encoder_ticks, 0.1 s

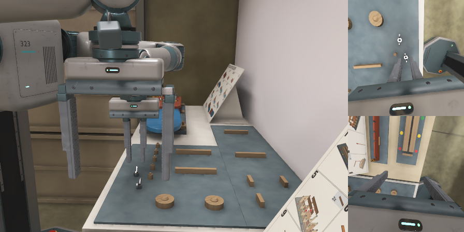R joints 100 55 -93 88 -85 96 -73, 642 -420 176, 0 0 -100, -96 -28 0, 128. L joints 86 4 -91 97 86 -89 23, 518 -102 56, 0 0 -100, -94 -34 0, 26. Torso joints 644. Base. Camera 837 -777 360, -29 93 -24, 95 30 2
3189,2676,994,3049,1085,3137,1217,128,3028,2094,1013,3154,3023,1031,2310,26,644,0,0,2048

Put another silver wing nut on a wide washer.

3189,2676,994,3049,1085,3137,1217,128,3014,2093,1002,3148,3007,1041,2306,26,643,0,0,2048
